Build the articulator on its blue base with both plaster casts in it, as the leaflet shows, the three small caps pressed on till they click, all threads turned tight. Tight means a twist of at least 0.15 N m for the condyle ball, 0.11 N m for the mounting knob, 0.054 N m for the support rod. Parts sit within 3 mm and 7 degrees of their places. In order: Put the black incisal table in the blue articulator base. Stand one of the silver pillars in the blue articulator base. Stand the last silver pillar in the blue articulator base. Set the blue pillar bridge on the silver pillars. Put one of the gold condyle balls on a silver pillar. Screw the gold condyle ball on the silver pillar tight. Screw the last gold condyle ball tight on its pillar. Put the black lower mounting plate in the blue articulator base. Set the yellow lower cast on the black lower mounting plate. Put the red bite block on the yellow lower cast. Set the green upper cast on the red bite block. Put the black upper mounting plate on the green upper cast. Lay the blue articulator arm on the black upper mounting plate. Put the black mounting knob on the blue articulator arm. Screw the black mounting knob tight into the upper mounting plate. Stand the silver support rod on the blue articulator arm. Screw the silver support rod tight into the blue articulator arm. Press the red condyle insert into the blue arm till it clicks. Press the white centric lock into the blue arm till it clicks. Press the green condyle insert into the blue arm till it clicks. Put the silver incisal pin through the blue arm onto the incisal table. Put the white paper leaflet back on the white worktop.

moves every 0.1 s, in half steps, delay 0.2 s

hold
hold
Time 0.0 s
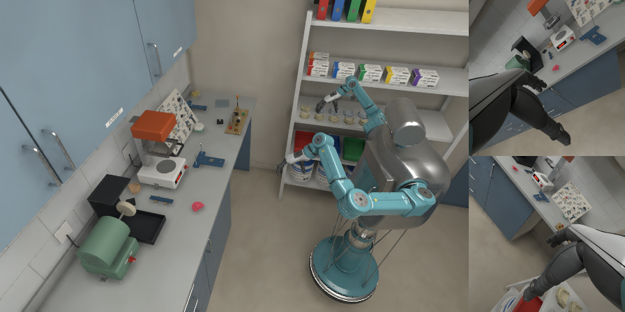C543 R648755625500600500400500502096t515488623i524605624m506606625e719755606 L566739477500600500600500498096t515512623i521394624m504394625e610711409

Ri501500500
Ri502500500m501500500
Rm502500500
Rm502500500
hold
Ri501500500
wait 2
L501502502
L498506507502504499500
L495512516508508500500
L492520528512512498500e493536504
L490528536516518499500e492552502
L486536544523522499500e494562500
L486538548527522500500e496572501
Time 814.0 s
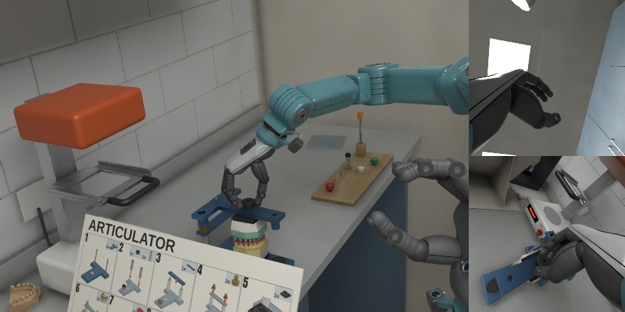C522 R495632509500600500402500521022t515528624i524565625m507566625e572592554 L534563369415447500448584487036t515479624i524428626m506428625e618652359

R500502500501528502500
hold
hold
R500500500i500497499m500497499
R500498500500498500500t500503500i500499500m500499500
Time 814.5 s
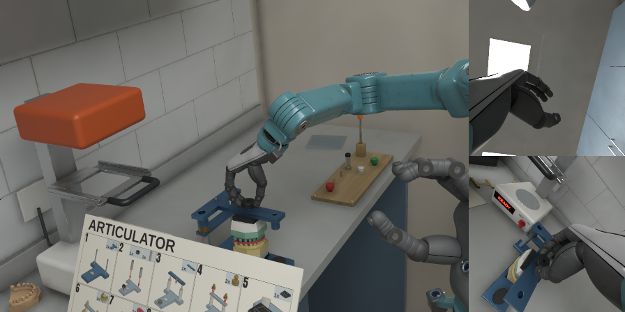C522 R495632509499600500412499548022t515528624i524565625m507566625e567593550 L534563369415447500448584487036t515479624i524428626m506428625e617652359

R500496500500492500500t500499500i500501500m500501500
R500494500500486500500t500499500
R500492500500478500500t500498500i500502500m500502500
R500492500500464500500t500498500i500502500m500502500
R500498500500438500500t500497500i500503500m500503500
R501500502499414498500t500498500i500504500m500503500
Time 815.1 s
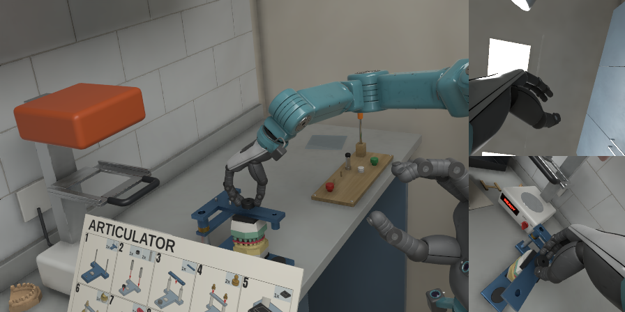C522 R495631509500600500407499536027t515526624i524567625m507568625e570592553 L534563369415447500448584487036t515479624i524428626m506428625e618652359

R501500502499406498500t500498500
R498498501500404500500
R498500501498406501500m500501500
R498500501498406501500
R498500501500404500500t500499500
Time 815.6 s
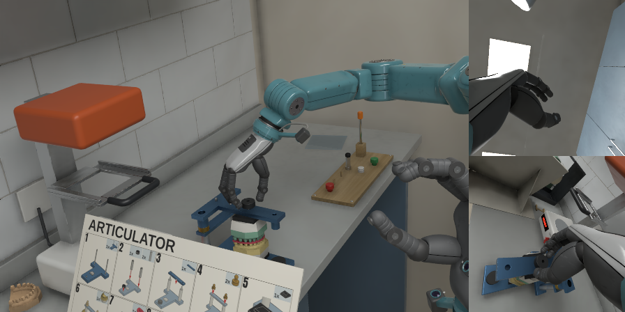C522 R495631509500600501410501457033t515523624i524571625m507571625e577588557 L534563369415447500448584487036t515479624i524428626m506428625e618652358

R500500500500402500500
R499498498500400500500e433510457
R499500498500400500500
R499500498502400499500
R500502500502402499500
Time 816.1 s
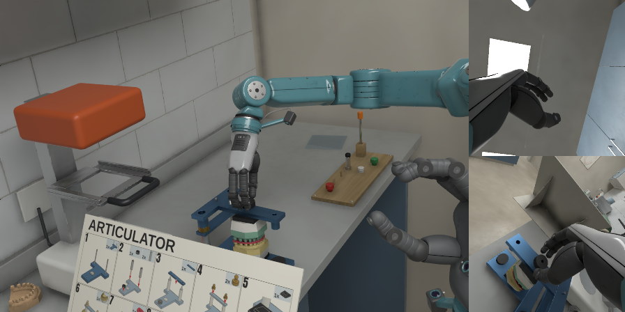C522 R494631509499600500477500403034t515522624i524571625m507572625e563592548 L534563369415447500448584487036t515479624i524428626m506428625e618652359

R500502500502420499500
R502502499502446499500
R503504500504468499500
R501504502503482500500
R498504501
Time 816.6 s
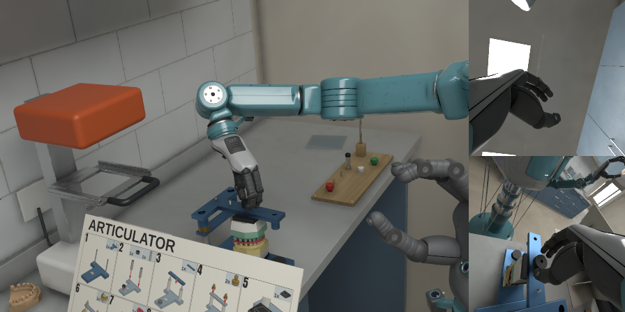C522 R495631509500600499546499411034t515522624i524571625m507572625e549590533 L534563369415447500448584487036t515479624i524428626m506428625e618652359

hold
hold
Rt500501500i500499500m500499500
R502500499502500499500t500504500i500495500m500495500
R502502499502502499500
Rt500503500i500495500m500495500
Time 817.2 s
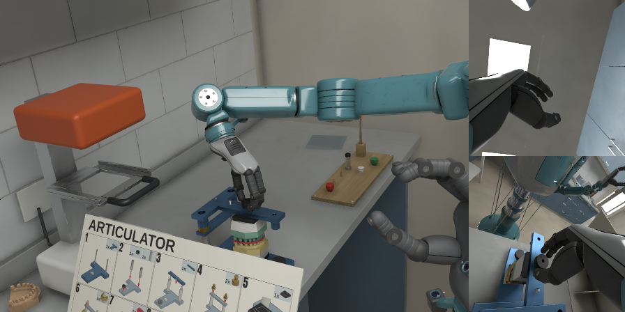C522 R494632509500600500550500413033t515523624i524571625m507571625e548590532 L534563369415447500448584487036t515479624i524428626m506428625e618652359

R500502500500502500500t500499500i500498500m500498500
R500502500500504500500t500502500
R500504500500512500500t501506499i499498499m500498499
R500504500500522500500t500503499i500500499m500500499
R501504502500550500500t500504500i500498500m500498500e540508545
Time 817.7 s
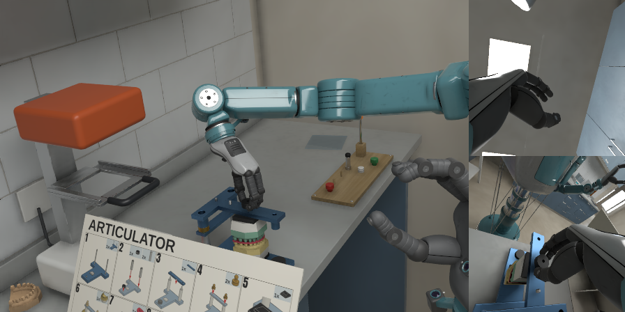C522 R495632509500600501547501412026t515525624i524566625m507566625e549590533 L534563369415447500448584487036t515479624i524428626m506428625e618652359

R500502500501578502500t500505500m500498500
R501502502500592500500i499497500
R501502502498596501500t501506499i499497499m500497499
R500502500498598501500t502507498m499496499
R500502500498596501500t502508498i500496499
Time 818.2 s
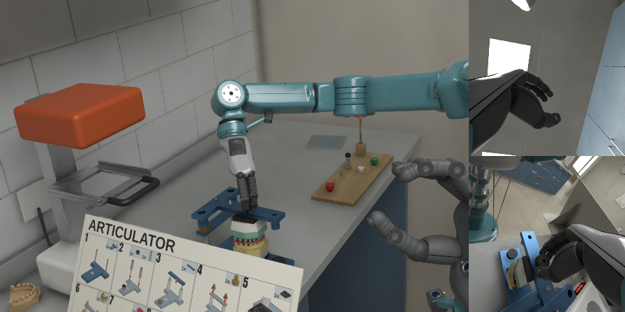C522 R495632509500600502488502401023t514527624i524565625m507566625e564592549 L534563369415447500448584487036t515479624i524428626m506428625e618652358

R501502502500594503500t502509498e558476537
R503502500500592503500t501510498i499495499m500495498
R502502499498590501500
R502502499498592501500i499494499m500494498
R500502500501594502500
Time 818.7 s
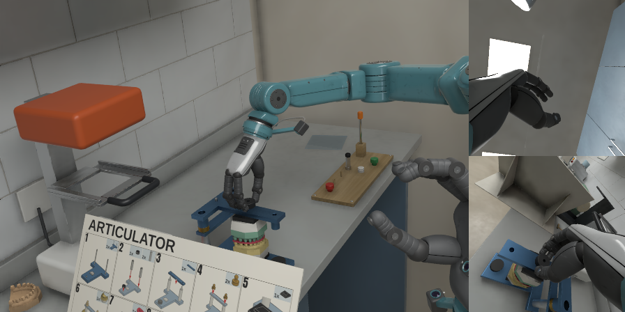C522 R495632509500600501416501446022t515528624i524565625m506565625e577588557 L534563369415447500448584487036t515479624i524428626m506428625e618652359

R500502500501594502500
R499502498501596502500
R499502498501594502500
R500500500501564502500
R500500500502528499500e478502486
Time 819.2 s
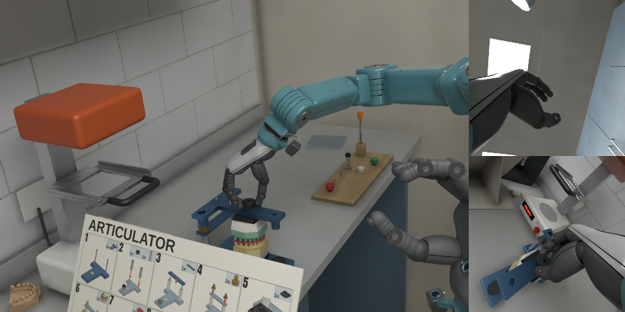C522 R495632509500600500405500530022t514528624i524564625m506565625e569593552 L534563369415447500448584487036t515479624i524428626m506428625e618652359

hold
hold
R500498500500498500500t502508498i499496499m500495499
R500496500t501503499i500498499m500498499
R502494499500494500500t500499500i500501500m500501500
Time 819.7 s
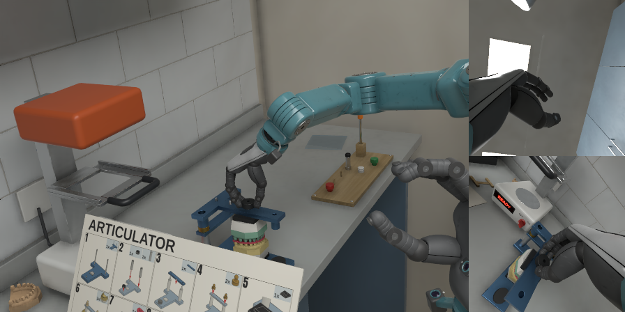C522 R495632509500600501413500549022t514528624i524564625m506565625e567593550 L534563369415447500448584487036t515479624i524428626m506428625e618652359

R502492499500486500500i500501500
R500492500500476500500t500498500i500502500m500502500
R500494500500464500500t500498500i500502500m500502500
R500496500500438500500t500496500i500505500m500504500
R501500502499414498500i500505500m500504500
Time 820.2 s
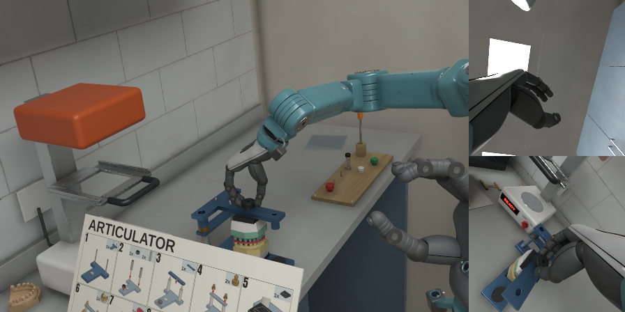C522 R495631509500600501407500536026t515525624i524566626m506567626e570591553 L534563369415447500448584487036t515479624i524428626m506428625e618652359

R501500502499404498500
R500500503500404500500
R498500501500406500500
R498500501497406500500
R498498501497404500500t501500500
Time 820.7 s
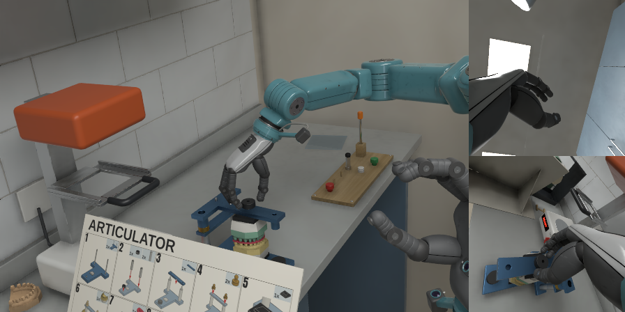C522 R495631509501600502409501458034t514522624i524572626m506572626e577588557 L534563369415447500448584487036t515479624i524428626m506428625e618652358

R498498501500402500500
R499500498500400500500
R499500498500400500500e424506446
R499502498502400499500
R500500500502402499500
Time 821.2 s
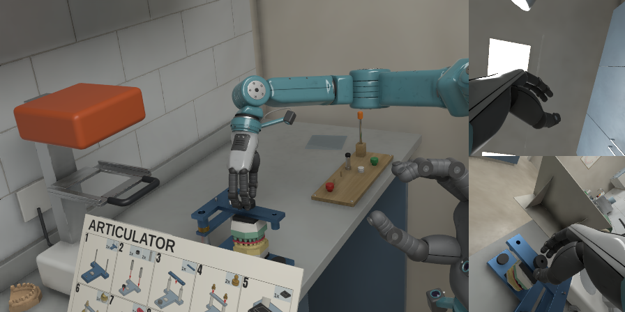C522 R495631509500600500477500403035t515522624i524572626m506572626e563592548 L534563369415447500448584487036t515479624i524428626m506428625e618652359

R502502499502420499500
R502502499502446499500
R501504502504468499500
R501504502503484500500
R500504500502494499500
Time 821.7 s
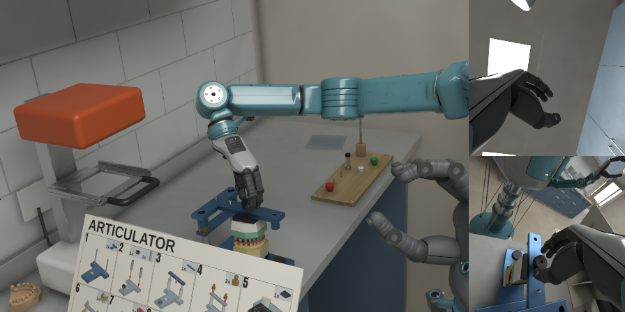C522 R495631509500600500546500411035t515522624i524572626m506572626e549590533 L534563369415447500448584487036t515479624i524428626m506428625e618652359

R500502500502498499500
hold
hold
R498500501t500504500i500495500m500495500
R498502501i500494500
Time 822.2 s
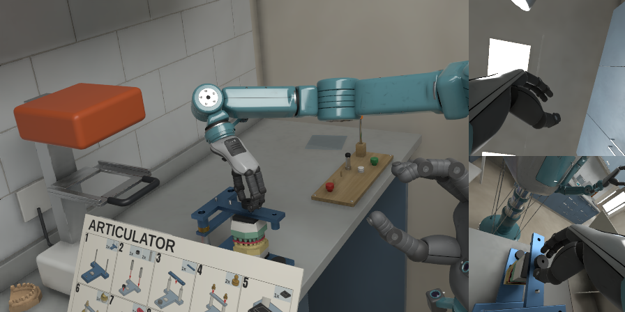C522 R495632509500600501550501414035t515522624i524572626m506572626e548590532 L534563369415447500448584487036t515479624i524428626m506428625e618652359

R500502500500502500500t500504500i500494500m500494500
R500502500t500504500i500495500m500495500
R500502500498502501500t499500500i500499500m500499500
R500504500497506500500t500504499i499498499m500499499
R500504500499512498500t501508498i499496498m500497498
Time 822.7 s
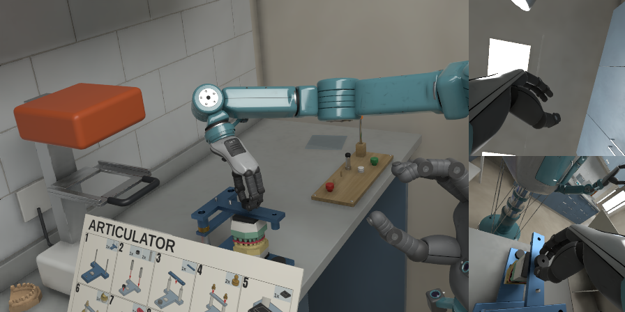C522 R495632509500600501549501413024t515526624i524565626m506565626e548590532 L534563369415447500448584487036t515479624i524428626m506428625e618652359

R498506501500520500500t501510498m500496498
R500506500501550502500i499496499e541510547
R500504500500580500500t501509498i499495499m500496499
R501504502500594500500
R501504502500596500500
